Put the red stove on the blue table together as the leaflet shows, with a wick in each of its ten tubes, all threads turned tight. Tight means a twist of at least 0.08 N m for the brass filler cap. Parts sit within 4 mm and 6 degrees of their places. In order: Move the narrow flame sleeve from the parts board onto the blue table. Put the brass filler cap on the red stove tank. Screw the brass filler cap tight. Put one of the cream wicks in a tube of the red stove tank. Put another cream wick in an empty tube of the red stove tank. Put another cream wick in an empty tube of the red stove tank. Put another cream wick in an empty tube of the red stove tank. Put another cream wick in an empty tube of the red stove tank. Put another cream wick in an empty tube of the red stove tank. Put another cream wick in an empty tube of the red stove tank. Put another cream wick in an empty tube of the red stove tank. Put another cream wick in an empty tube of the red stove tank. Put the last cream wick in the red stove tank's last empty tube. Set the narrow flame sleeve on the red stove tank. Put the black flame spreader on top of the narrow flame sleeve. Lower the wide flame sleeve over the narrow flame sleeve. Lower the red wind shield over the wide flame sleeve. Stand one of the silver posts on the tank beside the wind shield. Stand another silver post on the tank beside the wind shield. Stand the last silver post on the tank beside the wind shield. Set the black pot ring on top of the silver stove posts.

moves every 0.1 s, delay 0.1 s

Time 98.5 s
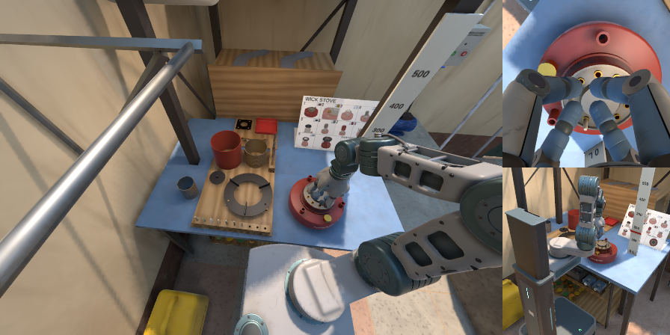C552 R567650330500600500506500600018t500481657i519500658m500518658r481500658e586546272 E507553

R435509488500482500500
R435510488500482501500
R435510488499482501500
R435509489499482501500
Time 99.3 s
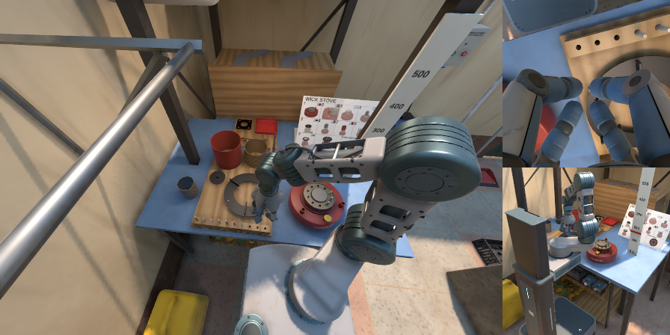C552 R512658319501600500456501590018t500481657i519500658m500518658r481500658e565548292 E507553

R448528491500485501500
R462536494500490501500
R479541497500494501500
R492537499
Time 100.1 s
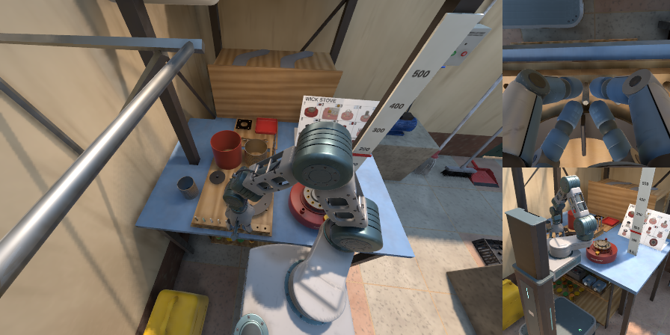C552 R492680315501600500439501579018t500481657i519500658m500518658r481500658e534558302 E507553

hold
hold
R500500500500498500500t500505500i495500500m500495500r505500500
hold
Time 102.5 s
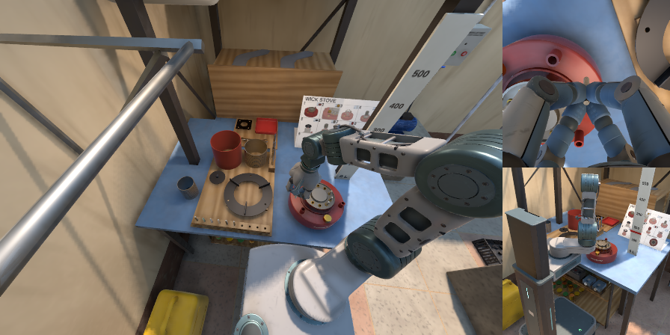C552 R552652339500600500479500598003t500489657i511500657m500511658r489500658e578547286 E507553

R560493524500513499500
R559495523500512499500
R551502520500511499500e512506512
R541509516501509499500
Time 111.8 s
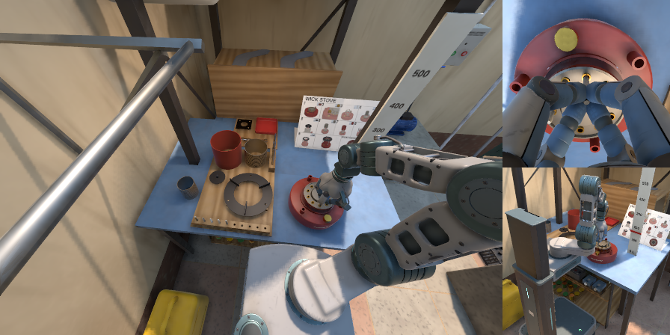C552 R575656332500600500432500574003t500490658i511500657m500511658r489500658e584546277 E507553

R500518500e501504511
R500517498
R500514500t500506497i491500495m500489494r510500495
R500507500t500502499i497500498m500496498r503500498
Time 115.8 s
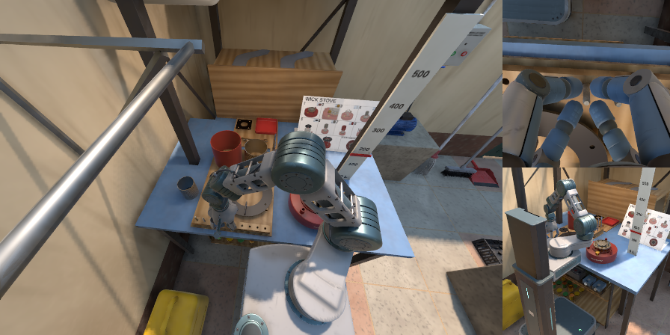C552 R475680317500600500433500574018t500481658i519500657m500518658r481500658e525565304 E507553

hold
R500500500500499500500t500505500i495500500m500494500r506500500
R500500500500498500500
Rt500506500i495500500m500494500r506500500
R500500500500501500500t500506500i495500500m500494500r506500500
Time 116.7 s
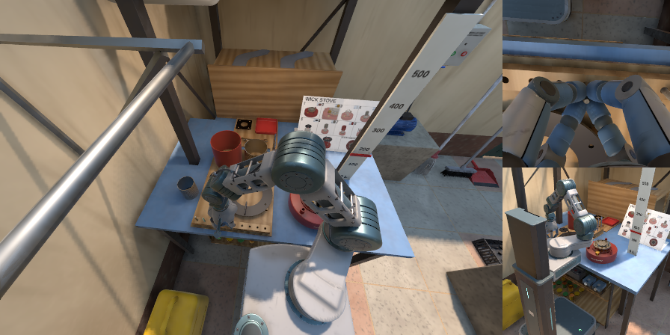C552 R475680317500600500431500573005t500488659i513500659m500512659r489500659e525565304 E507553

R503474500t500510496i489500493m500486493r512500493
R506464502t500510495i487500492m500485492r514500492
R517460507
R531463512500502499500
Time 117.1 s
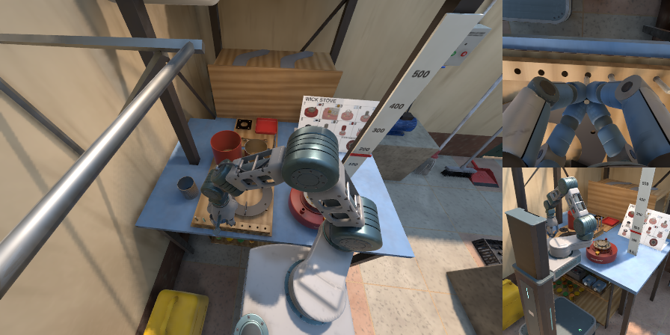C552 R476670318499600500433500574003t500489658i511500657m500511658r489500658e531560303 E507553

R545472516500503499500
R554482519500503499500
R558489521500502499500
R559492522500503500500
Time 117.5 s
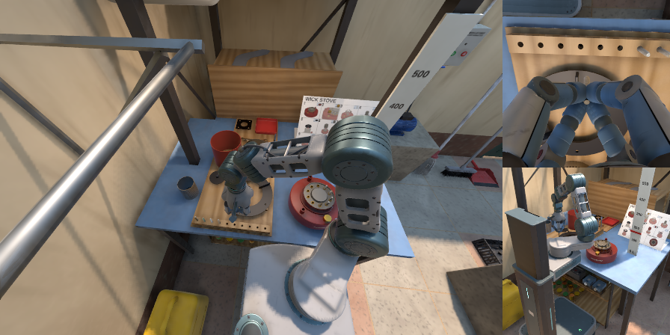C552 R493658324500600500435500576003t500490658i511500657m500511658r490500658e548553300 E507553

R560493522500503500500
R560493522500503499500
R559492522500503499500
R559492521500503499500
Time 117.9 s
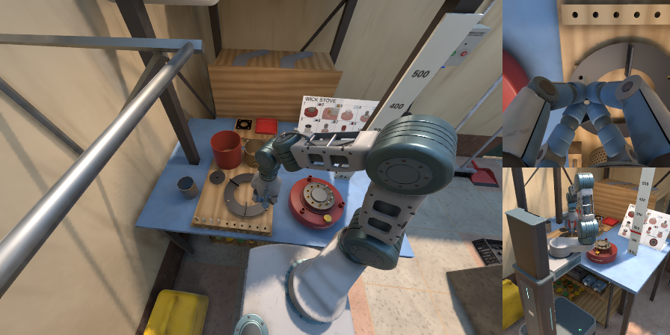C552 R518655334499600500438499578003t500490658i511500657m500511658r490500658e564549295 E507553

R559493521500503499500
R559493522500503499500
R559493522500503499500
R559493522500503499500
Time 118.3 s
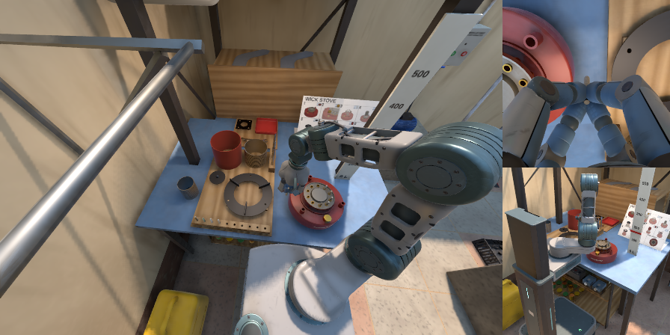C552 R543652343500600500441500581003t500490658i511500657m500511658r490500658e575548291 E507553

R558494522500503499500
R557497521500503499500
R550503518e513507507
R539510514501502500500
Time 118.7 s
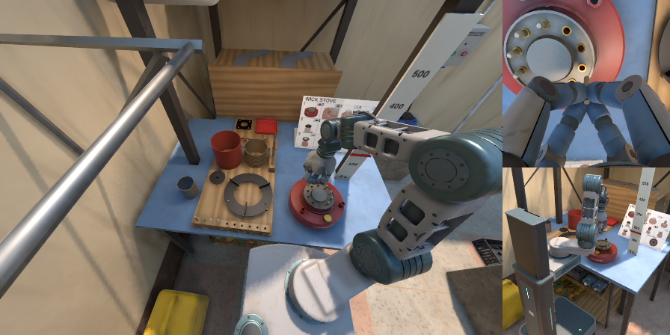C552 R567649352500600500445500583003t500490658i511500657m500511658r490500658e581549291 E507553

R523513508
R510513504
hold
R500502500
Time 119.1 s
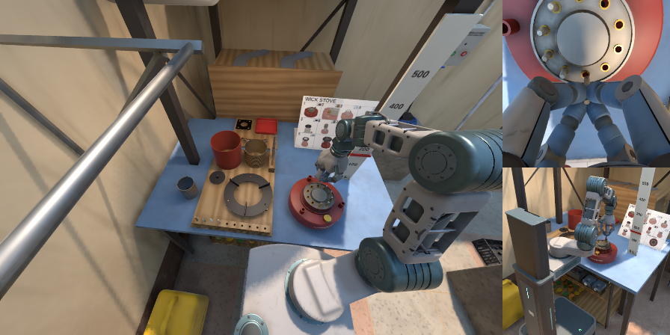C552 R579654356499600500446500584003t500490658i511500657m500511658r490500658e584551295 E507553

hold
hold
R500500500
R500501499
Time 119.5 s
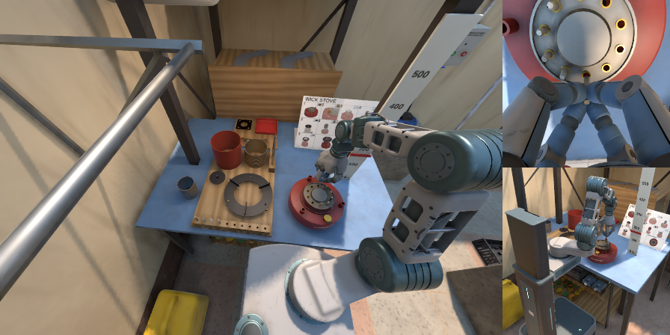C552 R579655357500600500446500584003t500490658i511500657m500511658r490500658e584552295 E507553

R501503500
R501506500
R501508500
R500510500
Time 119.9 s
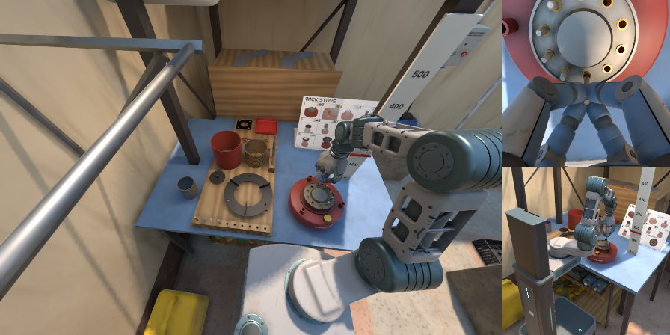C552 R579656357500600501446499584003t500490658i511500657m500511658r490500658e584552296 E507553

R500514500
R500519500
R499518500
R499514499t500507496i491501495m500489494r511501494
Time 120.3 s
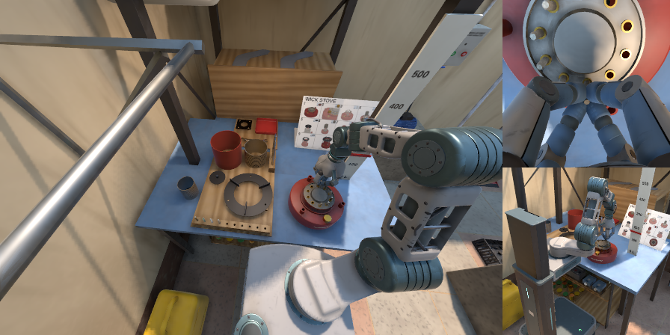C552 R579662357500600500446500584003t500490658i511500657m500511658r490500658e584553299 E507553

R500507499t500502499i497500499m500496498r504500498
R500502500t500499500i501500500m500501500r499500500
Rt500497500i503500500m500503500r497500500
Rt500495500i505500500m500505500r495500500
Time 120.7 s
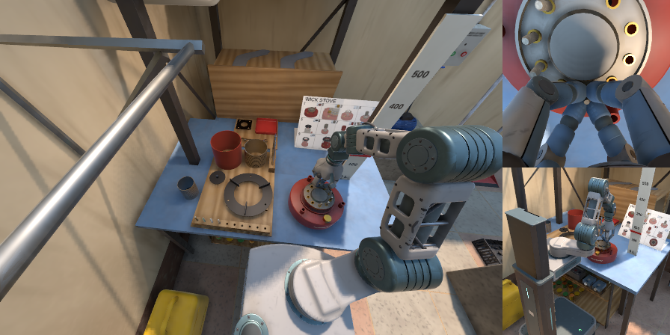C552 R579665357500600501446499584005t500489658i512500658m500512658r489500658e584554301 E507553

Rt500492499i508500499m500508499r491500499
Rt500494500i505500500m500506499r494500499
R500499500t500497500i502500500m500503499
hold
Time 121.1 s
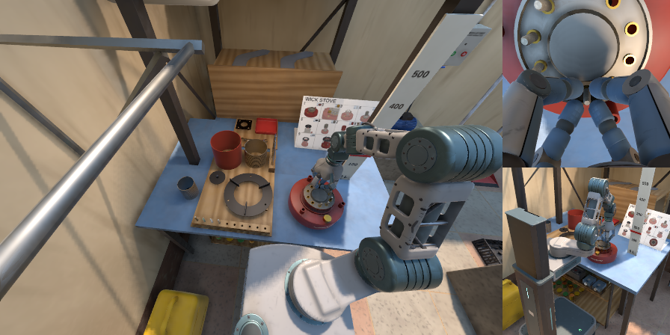C552 R579666357500600501446499584018t500482657i519500657m500519658r482500658e584554301 E507553

Rm500499500
R500499500r501500500
R500493500t500501500
R499485500
R494475498
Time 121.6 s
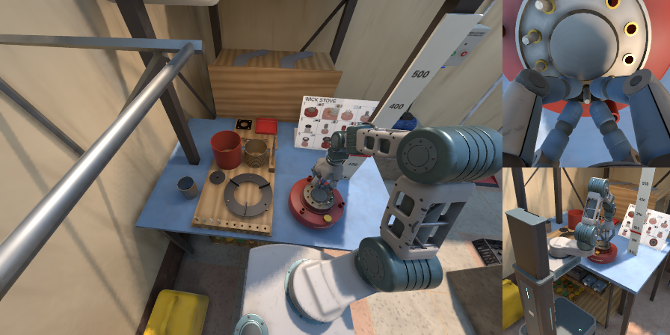C552 R579664356500600500446500584019t500481658i519500657m500518657r481500657e584554300 E507553

R486469495
R471471490
R457480486499499500500
R446492483
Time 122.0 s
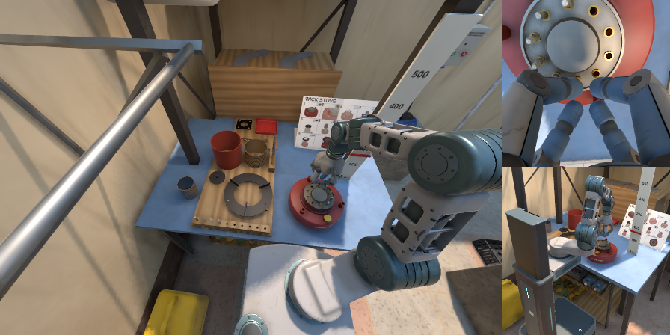C552 R573653354500600501446499584018t500482658i519500657m500518657r482500657e582550293 E507553

R441501481499498500500
R439505480
R439507480500499500500
R439507480500499500500
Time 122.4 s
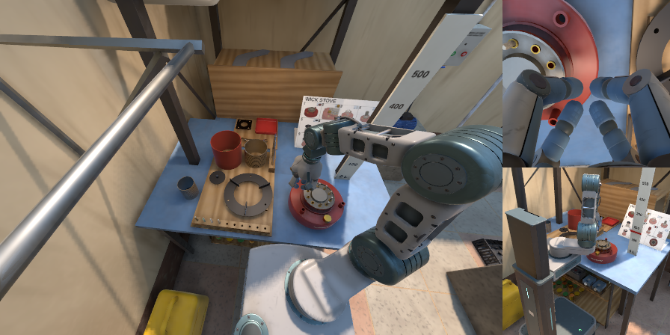C552 R549652346500600500445500583018t500482658i519500657m500518657r482500657e576548291 E507553

R439506480499498500500
R438506480499498501500e474506511
R438507480
R439507479500499501500
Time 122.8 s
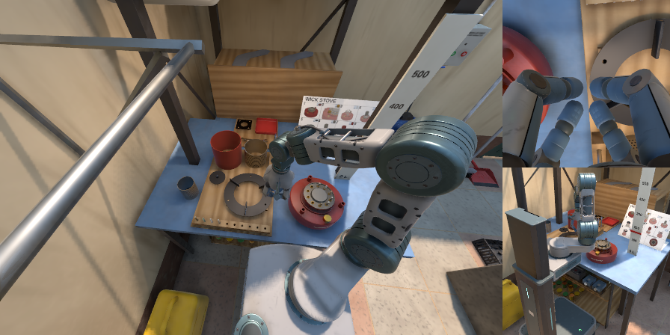C552 R523655337501600500443501582018t500482658i519500657m500518657r482500657e566549296 E507553

R439506480500498501500
R439506481500498501500
R439507480500498501500
R439509480
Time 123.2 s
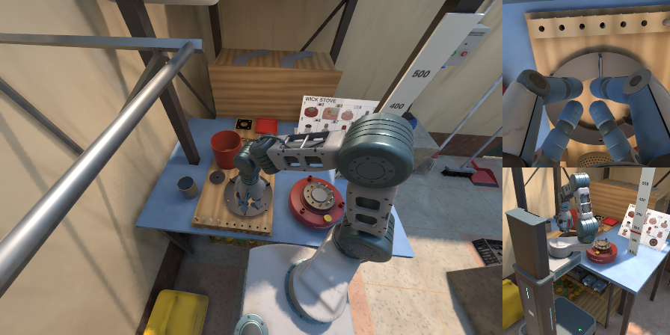C552 R497657329501600500441500581018t500482658i519500657m500518657r482500657e550552301 E507553

R442513481500499500500
R450522484500499500500
R460532487500499501500
R475539492e469524503
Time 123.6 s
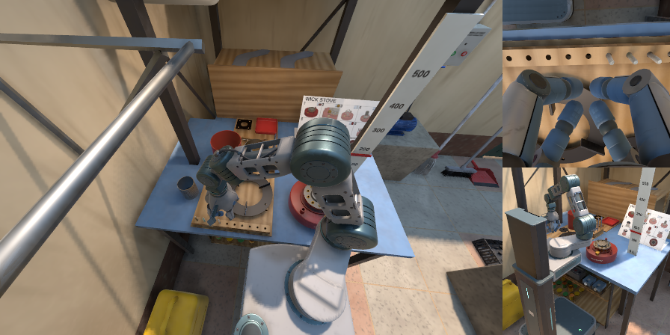C552 R474663320502600500440501580018t500482658i519500657m500518657r482500657e530558304 E507553

R488539497e478521503
R498530500
R500519501
hold
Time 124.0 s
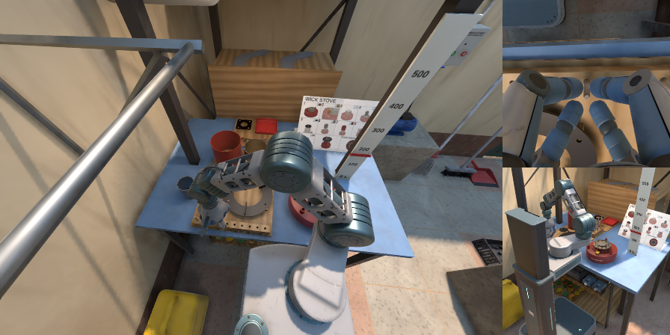C552 R466678318501600500440501580018t500482658i519500657m500518657r482500657e519567305 E507553

R501502501
R501500500
hold
Rt500501500i499500500m500499500r501500500
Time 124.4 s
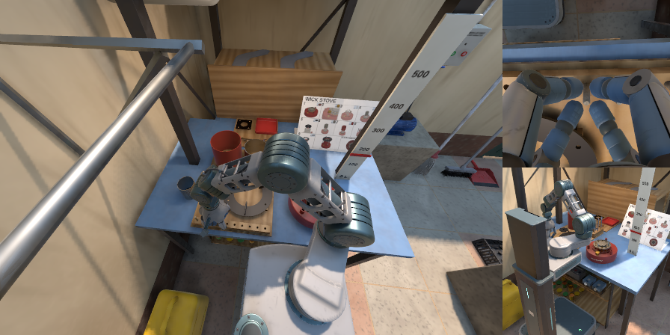C552 R466681318500600500440500580018t500482658i519500657m500518657r482500657e519568305 E507553

R500500500500499500500t500505500i495500500m500495500r505500500
R500500500500497500500t500505500
R500500500500498500500t500505500i495500500m500495500r505500500
R500500500500501500500t500505500i495500500m500495500r505500500
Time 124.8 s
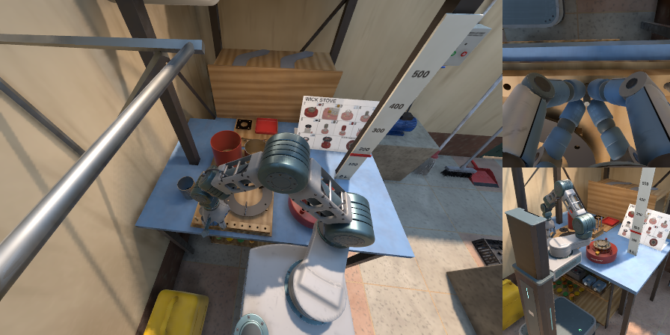C552 R466681318500600500438500578009t500486658i515500657m500514657r486500657e519567305 E507553

Rt500505500i495500500m500495500r505500500
R500500500500499500500t500501500i495500500m500499500r505500500
R500496500t500503498i497500498m500496498r503500498
R501490500500501500500t500506496i493500495m500491495r507500495
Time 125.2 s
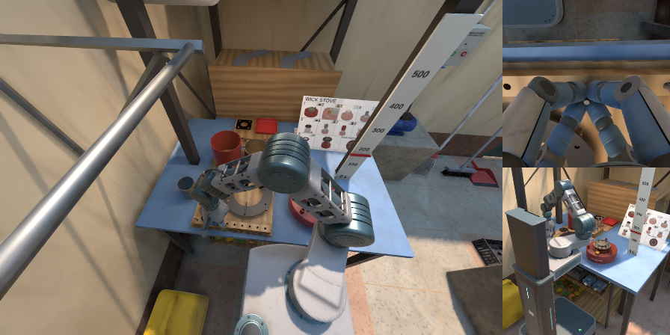C552 R466680318500600500438500578006t500488659i512500659m500513659r488500659e519567305 E507553

R502478501500502500500t500509495i488500493m500487493r512500493
R505466501500502500500i487500493m500486493r513500493
R516460503500503500500t500508496i488500494m500487493
R531461505500505500500
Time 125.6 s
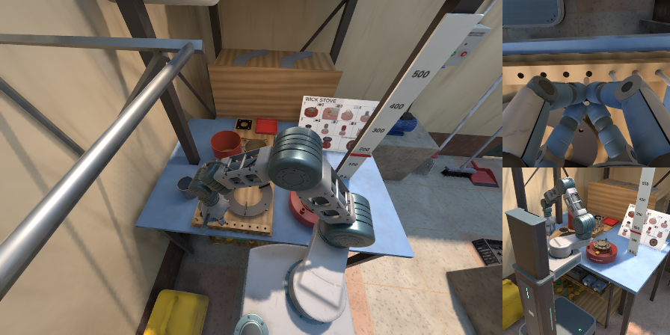C552 R468670318500600500440500580003t500490657i511500657m500511658r489500657e523563304 E507553

R547469507500507499500
R557479509499508499500
R562487510499509499500
R565491510500510499500
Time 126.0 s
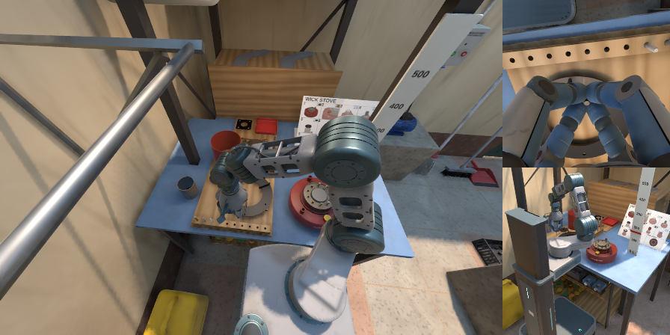C552 R488658322500600500448500586003t500490657i511500657m500511658r489500657e542554301 E507553

R566492509500510499500
R565492510500509499500
R565492510500509499500
R565493510500510499500
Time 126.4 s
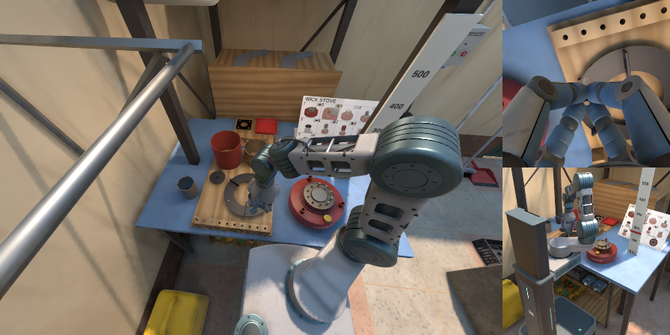C552 R515654326500600500461500592003t500490657i511500657m500511658r489500657e562549294 E507553

R565492510499510500500
R565492510499510499500
R564493510500509499500
R563494510500509499500
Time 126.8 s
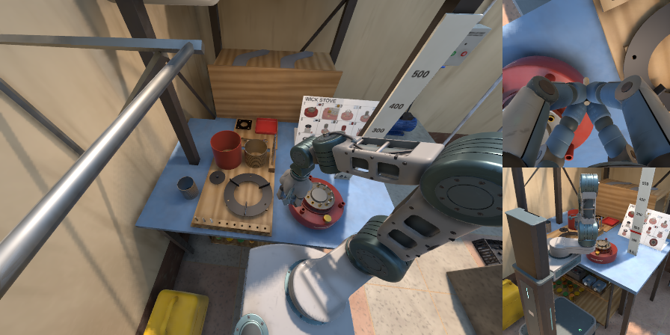C552 R543651331500600500474500597003t500490657i511500657m500511658r489500657e578547284 E507553

R559498509500509499500
R550505508500508499500
R534511506500505499500
R518513503
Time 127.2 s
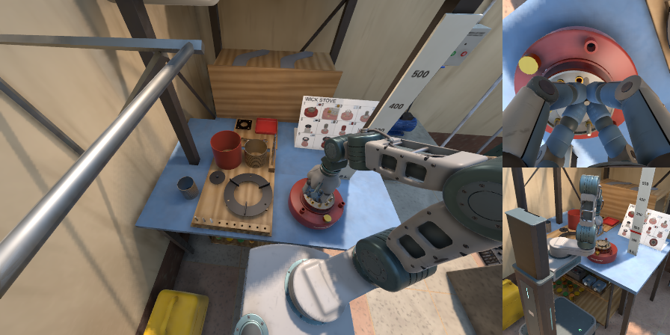C552 R566652335500600499486501599003t500490657i511500657m500511658r489500657e584546277 E507553

R506510502501501499500
hold
hold
R500500500
